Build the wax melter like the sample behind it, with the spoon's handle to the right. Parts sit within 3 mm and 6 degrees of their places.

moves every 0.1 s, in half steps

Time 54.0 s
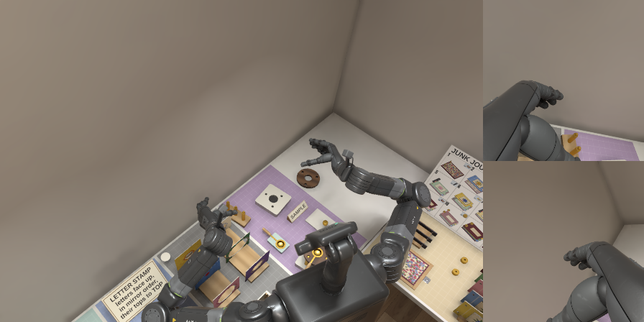C552 R563789488412535532536504593096t515488623i521606624m504606625r487607622l472604602e659817461 L485820451544555571588491453096t515512623i521394624m504394625r487393622l472396602e441838360

R501498498 L501498498
Rm500498500
Ri498500500m500481499r500489501l500498501
Ri496500500m500456485r500458494l502476507
Ri495500500m502444462r502436467l506446496
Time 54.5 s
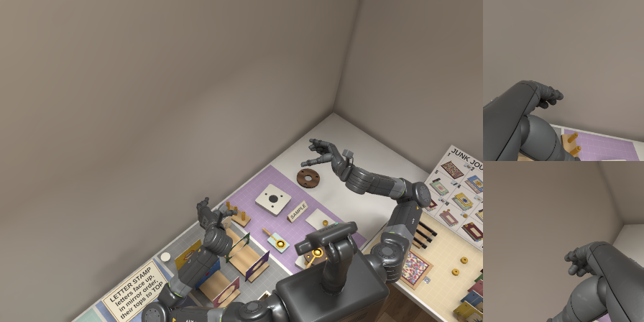C552 R564789488412535532536504593087t515488623i518605624m504574618r487579621l473591608e659817461 L485820451544555571588491453096t515512623i521394624m504394625r487393622l472396602e441838360

Rm502457456r503448447l507438468
Ri498500500m502481467r502476454l504461454
Rr501496475l502487462
Rm500499493r500500493l500501484
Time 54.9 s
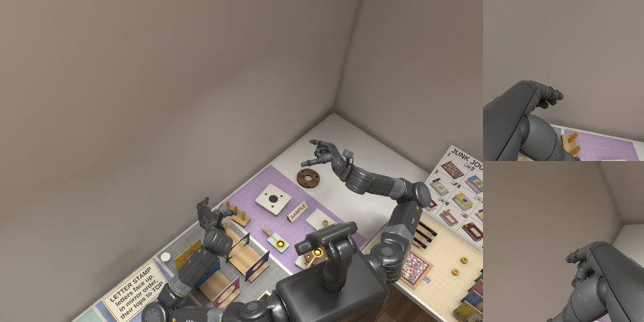C552 R564789488412535532536504593072t515488623i516605624m506544578r490540569l478539563e659817461 L485820451544555571588491453096t515512623i521394624m504394625r487393622l472396602e441838360

Rm500500496l501500495
R500492497r500500498 L500494497
R501482496l500500498e500486497 L500482497e511502505
R501466496502500501500e503470492 L500466497502500501500e520496507
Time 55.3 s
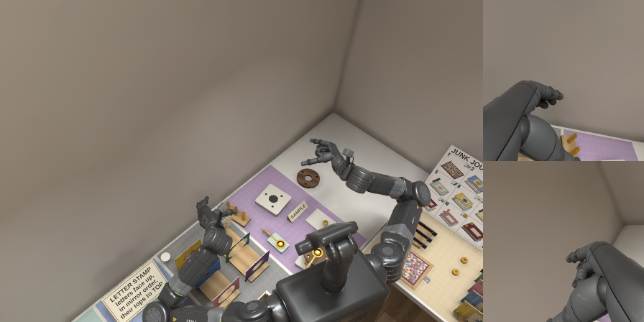C552 R563787488412535532536504593072t515488623i516605624m506544575r490540566l478539560e659816461 L485818451544555571588491453096t515512623i521394624m504394625r487393622l472396602e442838360

R502454497l500500499e504458491 L502454497e523484506
R502448497e500454493 L502448497e519476511
R501448498e499454494 L501448498e519472511
R500452500e499454494 L498452499e517470507
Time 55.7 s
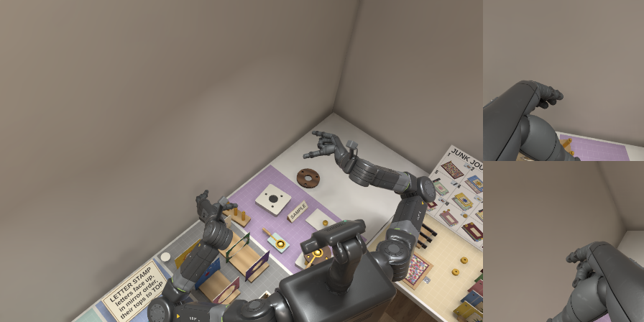C552 R564776488412534532536503593072t515488623i516605624m506544575r490540566l478539560e659807459 L485807450544555571588491453096t515512623i521394624m504394625r487393622l472396602e446834362

R498460499e503458492 L500458500e514470500
R498458499e500458493 L500458500e513470502
R501460498e502460494 L500460500e514472500
R501458498e502458494 L498458499e513470502
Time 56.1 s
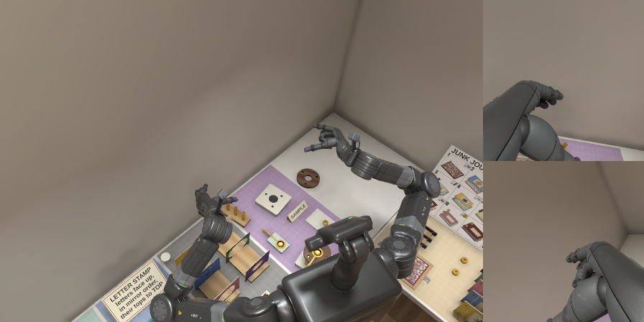C552 R564768488412534532536504593072t515488623i516605624m506544575r490540566l478539560e660798458 L485798450544555571588491453096t515512623i521394624m504394625r487393622l472396602e449827363

R500460500e501460496 L501460498e513472502
R500460500e501462496 L501462498e513472502
R500462500e500462497 L500460500e514472505
R500460500e500460497 L500460500e517476507
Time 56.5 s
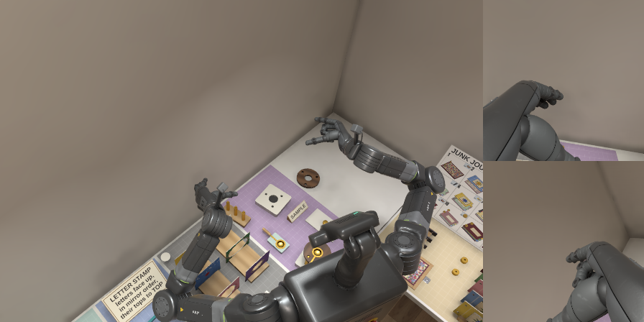C552 R564759488412534532536504593072t515488623i516605624m506544575r490540566l478539560e660789457 L485790451544555571588491453096t515512623i521394624m504394625r487393622l472396602e452821364

R498464499e500462497 L500464500498500499500e520480507
R498472499498500499500e505464493 L498474499e520484499
R500484500 L498484499e519496501
Le514506505
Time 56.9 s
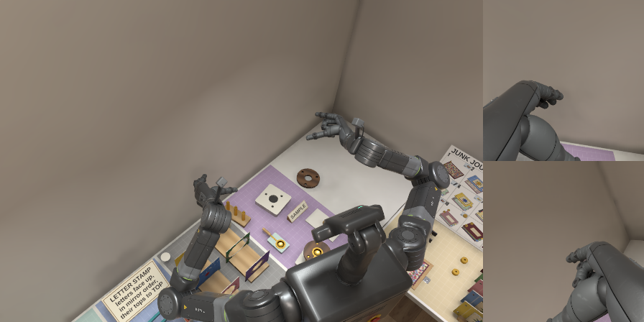C552 R563755489412535532536504593072t515488623i516605624m506544575r490540566l478539560e660782456 L485785451544555571588491453096t515512623i521394624m504394625r487393622l472396602e456818364

hold
hold
R500496497 L501496498
hold
B500501504
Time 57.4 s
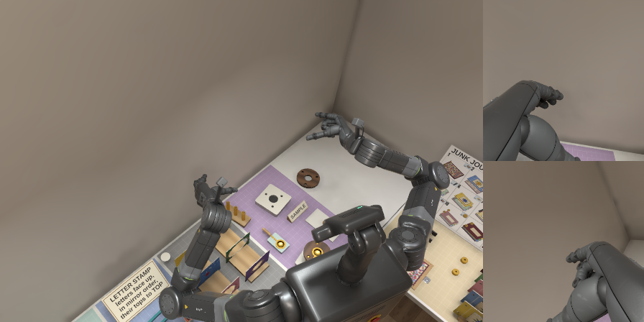C552 R563755488412535532536504593072t515488623i516605624m506544575r490540566l478539560e660782456 L485786451544555571588491453096t515512623i521394624m504394625r487393622l472396602e457819365

B499503513
B497506526
B495508539
B494511550
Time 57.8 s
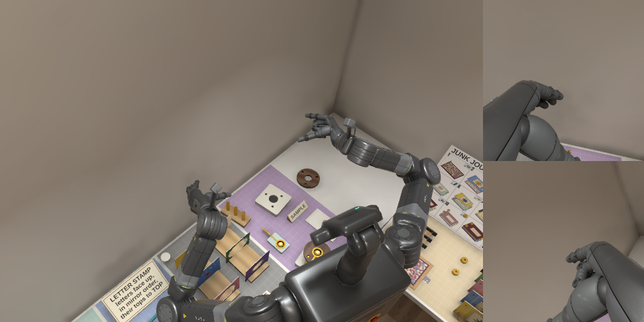C552 R553755486410535526529504596072t515488623i516605624m506544575r490540566l478539560e652782460 L478785443539555574591491459096t515512623i521394624m504394625r487393622l472396602e455819355

B492513560
B492514567
B491515573
B491516575
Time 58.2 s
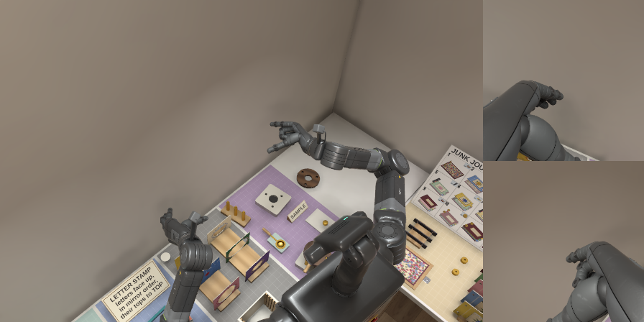C552 R524755474407535507509504600072t515488623i516605624m506544575r490540566l478539560e626782469 L459785417523555580597491478096t515512623i521394624m504394625r487393622l472396602e455819326

B491516574
B491515572
B491514568
B492513561
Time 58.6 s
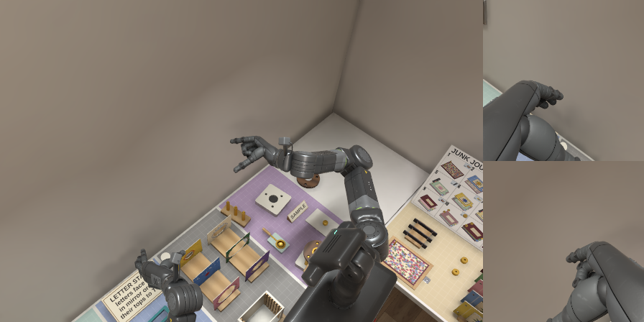C552 R496755454407535487487504599072t515488623i516605624m506544575r490540566l478539560e597782472 L445786384505555583600491500096t515512623i521394624m504394625r487393622l472396602e461819295

B494511552
B495509542
B497506528
B498503516
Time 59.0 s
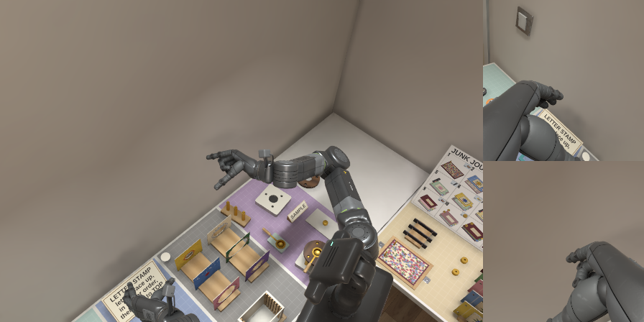C552 R482755440410535475474504597072t515488623i516605624m506544575r490540566l478539560e580782471 L440785363494555583599491513096t515512623i521394624m504394625r487393622l472396602e468819278

hold
hold
hold
L501498498
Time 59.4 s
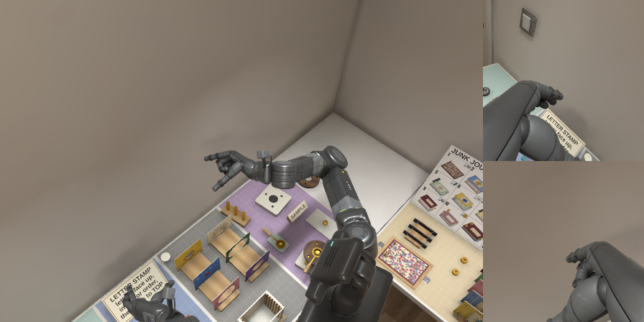C552 R481755440410535474474504596072t515488623i516605624m506544575r490540566l478539560e579782471 L440785363494555583599491514096t515512623i521394624m504394625r487393622l472396602e468819277

hold
hold
hold
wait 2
R501498496
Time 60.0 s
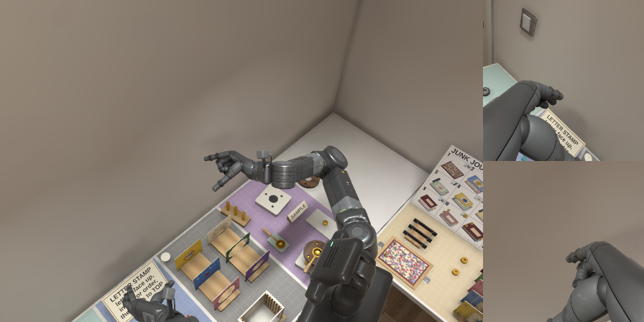C552 R481755439410535474473504596072t515488623i516605624m506544575r490540566l478539560e579782471 L440785363494555583599491514096t515512623i521394624m504394625r487393622l472396602e468819277

R498500489494496501500
R493504478486490502500e501500498
R489508467478486504500e501500498
R487510456470482504500e498506499
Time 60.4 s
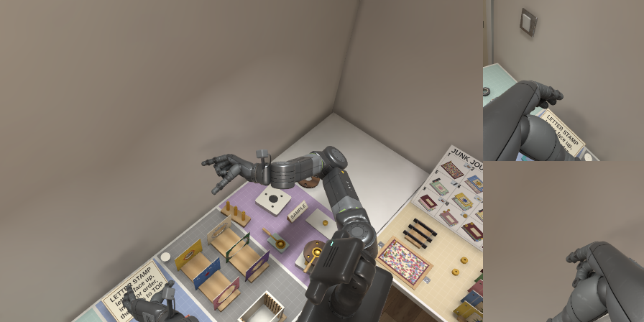C552 R480756435411531465468512594072t515488623i516605624m506544575r490540566l478539560e579783470 L440785363494555583599491514096t515512623i521394624m504394625r487393622l472396602e468819277

R486510444463478503500e494508498
R488508435453476504500e492510497
R489508426443472501500e497510498
R494504419432470499500e497510498
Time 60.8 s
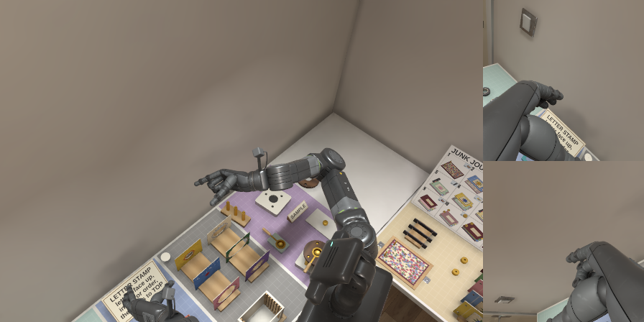C552 R477757421419513443452541578072t515488623i516605624m506544575r490540566l478539560e577785470 L440785362494555583599491514096t515512623i521394624m504394625r487393622l472396602e468819277

R499498416422470496500e497510498
R504492415413468492500e497514498
R509480418403468488500e495516497
R512470428395468482500e496516495
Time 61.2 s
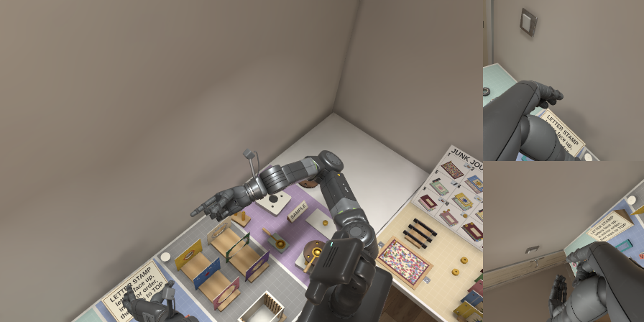C552 R478754403433476430444578527072t515488623i516605624m506544575r490540566l478539560e576787469 L440785362494555583599491514096t515512623i521394624m504394625r487393622l472396602e468819277

R514460439387470476500e498516496
R512454455379470470500e496518495
R509452474373470464500e495522494
R501448496368470458500e493524493
